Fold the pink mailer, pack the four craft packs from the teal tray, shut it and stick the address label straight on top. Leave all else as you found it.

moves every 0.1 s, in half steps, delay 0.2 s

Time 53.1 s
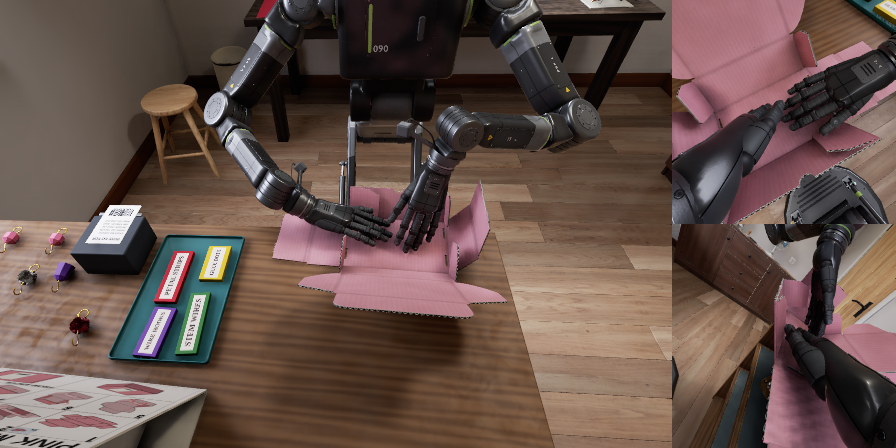C548 R504676401532595494593467482027t554604574i527644597m504648608r482645598l460623585e425632469 L535658409472585545518459589030t555396575i527356597m503346601r483356598l460378586e626625436

Rt503499501e518522513 Lm493513513
Re535542522 Lr498503503
Rt501499501e545548524 Lr497502502
Rt502499501e548544521 Lm494514512r497501502
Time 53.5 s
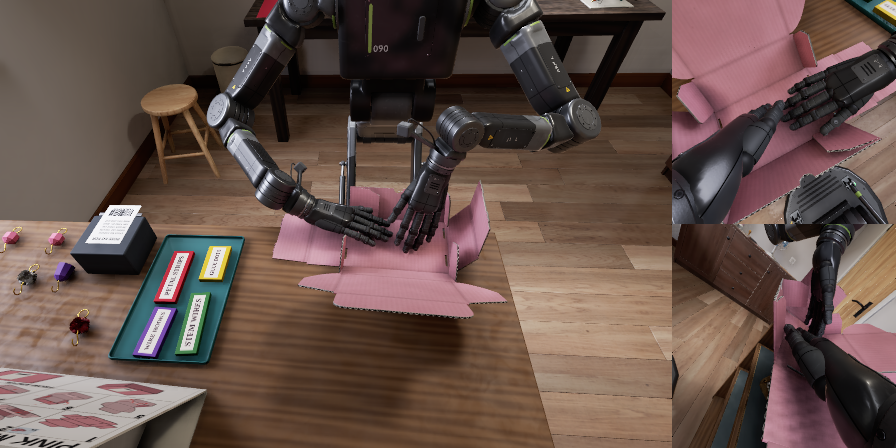C548 R504676400532595494593467482028t555604574i527644597m504650606r482645598l460623585e426634470 L535658409472585545518459589030t555396575i527356597m503346602r483356597l460378586e626625436

Re552542519
Rm500499500e556540518 Lr497502503
Rt503499500m500503496e559538515 Lr497504504
Re562534513 Lm494514513r497503504
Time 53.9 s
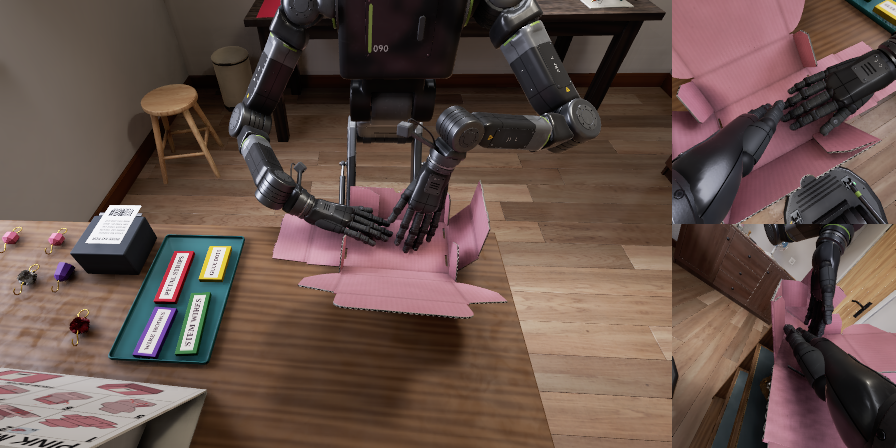C548 R504676401532594494593467482028t555604575i527644597m504650606r482645598l460623585e436643475 L535658409472585545518459589030t555396575i527356597m503346601r483355597l460378586e626625436

R470488495501500510500e527514502 Lm494514513r496503503
R429470490504502521500t504498500
R398462492504502524500
R391468502504502518500t501500500 Lm494514514
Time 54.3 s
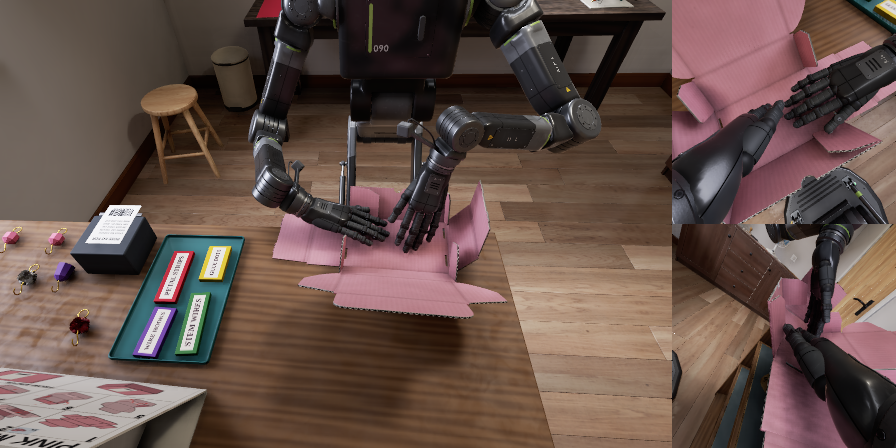C548 R499675400528596495594472481028t556604575i527644597m504650607r482645598l460623585e447650477 L535658409472585545518459589030t555396575i527356597m504346601r484356598l460378586e626625436

R387474509503500511500t498501500 Lr495503503
R387476512503500509500i500497503
R387478515503500509500 Lm494513512r495502502
R391480519503504509500i500501499e454470525 Lm495514513
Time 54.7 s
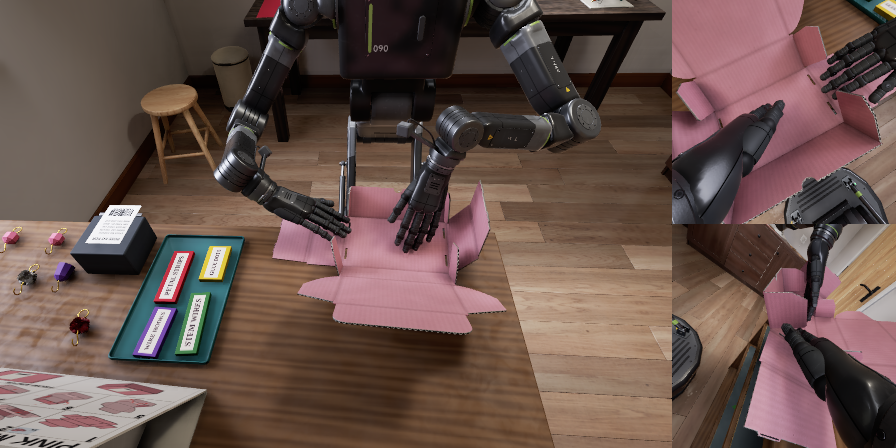C548 R476668401516599496596483480029t557603575i527643597m504650606r482645598l460623585e434643477 L535658409472585545518459589030t555396575i527356597m504346602r483356598l460378586e626625436

R403490541500518500500t499500500e465484567 Lr494502502
R421506571497538491500e479500623 Lm495513512
R436516595495552486500e504510663
R446520602492558483500e536514673
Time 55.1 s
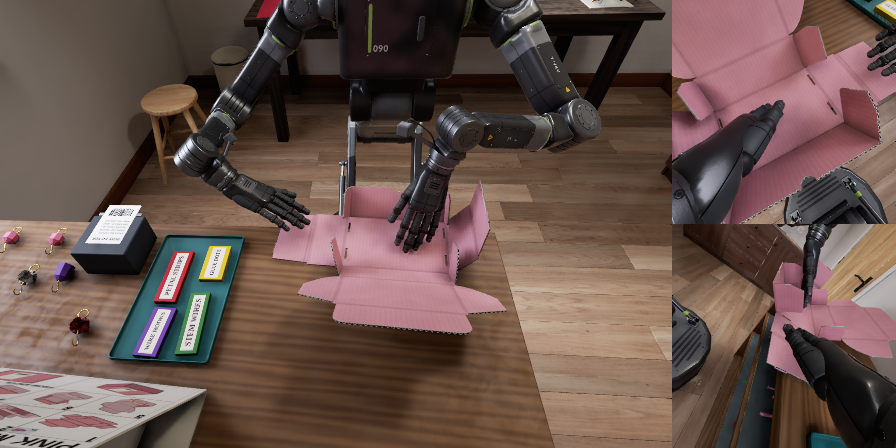C548 R454665408514599495594485471028t555604575i527644597m504650606r482645598l460623585e424637485 L535658409472585545518459589030t555396575i527356597m504346602r483356598l460378586e626625436

R470528601490558484500e573518668 Lm496514513
R504540599492556489500e609518656
R538548594493554490500
R558552589493550493500 Lr494502502
